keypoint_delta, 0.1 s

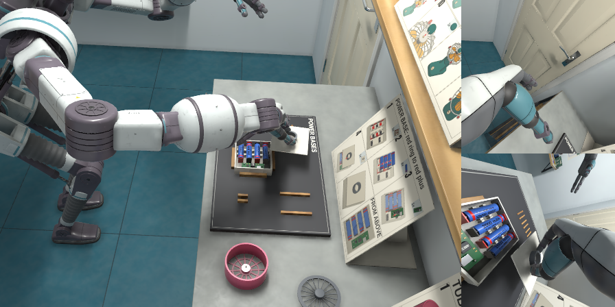R 221 1034 1085, 61 79 8, -13 0 99, 20, tips 21 29 153, 23 84 154, 9 54 82. L 115 881 1554, 62 46 -64, -52 -37 -77, 119, tips 21 14 152, 30 -130 154, 6 -130 154. Base. Camera 1131, 3 72 69, 100 -4 0

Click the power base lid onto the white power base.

R452488476498500527498500497t501514497i502487497m500500498 L500500499499500501499499501 B500500500
